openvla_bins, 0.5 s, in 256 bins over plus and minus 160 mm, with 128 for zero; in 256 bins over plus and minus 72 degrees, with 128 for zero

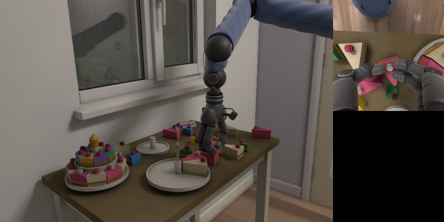R 173 142 984, 3 97 24, -70 20 -68, 17, tips 0 -20 158, 15 19 160, -15 20 160. Base. Camera 441, -4 -97 -25

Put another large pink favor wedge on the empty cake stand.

128 132 128 128 128 128 7 128 127 128 128 124 128 128 123 128 128 128 128
